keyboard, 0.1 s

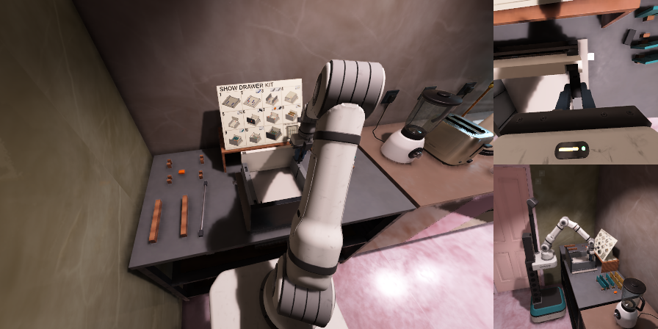R 246 575 615, -1 100 0, 98 1 20, 19. Base. Camera 739, 0 71 70, 100 0 0

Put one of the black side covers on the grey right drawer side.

> a1 f3 x19
